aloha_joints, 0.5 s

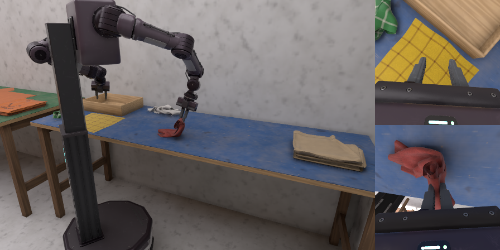R joints 72 18 -109 62 -74 12 96, 436 -131 105, -36 3 -93, 59 -77 -25, 9. L joints -66 -2 14 135 29 -58 37, 130 421 156, 8 46 -88, 94 -32 -8, 43. Torso joints 907. Base. Camera -232 -1310 576, 48 81 -35, 86 -51 0
[-1.158, -0.043, 0.245, 2.361, 0.500, -1.008, 0.648, 0.39, 1.260, 0.312, -1.905, 1.086, -1.291, 0.208, 1.668, 0.08, 0.907, 0.000, 0.000, 0.000]

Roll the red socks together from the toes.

[-1.159, -0.044, 0.246, 2.362, 0.497, -1.008, 0.649, 0.39, 1.453, 0.087, -2.146, 1.203, -1.378, 0.378, 1.901, 0.06, 0.907, 0.000, 0.000, 0.000]
